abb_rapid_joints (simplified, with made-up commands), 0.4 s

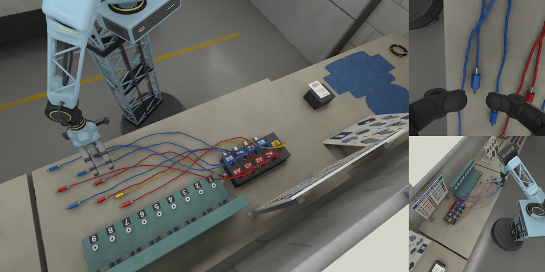R joints 39 54 -36 120 -102 -29 71, 257 -531 83, 3 -8 -100, 88 -47 7, 22, tips 0 -24 158, 30 125 157, 0 22 160, -30 125 157. Torso joints 724. Base. Camera 796 -588 907, -19 40 -89, 84 54 6
MoveAbsJ [39.5,54.2,-36.0,119.9,-101.7,-28.6,71.3], v10, fine, tool0;
g_MoveTo 22.5;
Set_thumb [0.0,-24.3,157.9];
Set_index [30.3,125.0,156.7];
Set_middle [0.0,21.5,160.0];
Set_ring [-30.3,124.6,156.9];
Set_torso [724.4];
Set_base [0.0,0.0,0.0];

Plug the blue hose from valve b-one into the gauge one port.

MoveAbsJ [41.3,58.9,-31.9,118.1,-94.1,-25.7,66.1], v150, fine, tool0;
g_MoveTo 22.7;
Set_thumb [0.0,-24.3,157.8];
Set_index [30.3,124.7,156.3];
Set_middle [0.0,21.4,160.1];
Set_ring [-30.3,124.5,156.9];
Set_base [-0.1,0.0,0.0];
